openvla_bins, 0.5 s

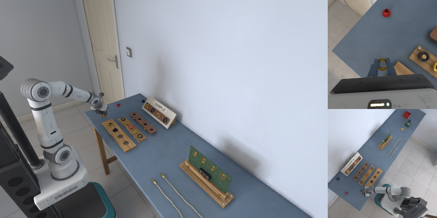R -467 34 1391, 4 46 89, 99 10 -10, 22. Base. Camera 883, 2 -83 -56

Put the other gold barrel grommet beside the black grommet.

179 172 65 126 170 157 0 128 128 128
